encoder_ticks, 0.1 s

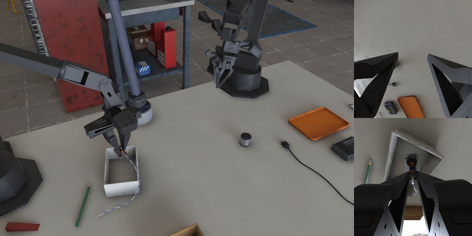R joints 74 1 119 -15 57 80, 194 -158 898, 22 1 -97, -3 100 0, 10. L joints 65 -23 127 2 59 119, 177 208 982, 10 -28 -96, -81 54 -24, 51. Camera 775 -370 1482, -64 45 -62, 57 82 0
2890,2056,3406,1881,2693,2961,10,2785,1782,3492,2069,2725,3402,51

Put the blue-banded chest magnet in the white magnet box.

2879,2073,3430,1886,2646,2963,7,2785,1782,3492,2069,2725,3402,51
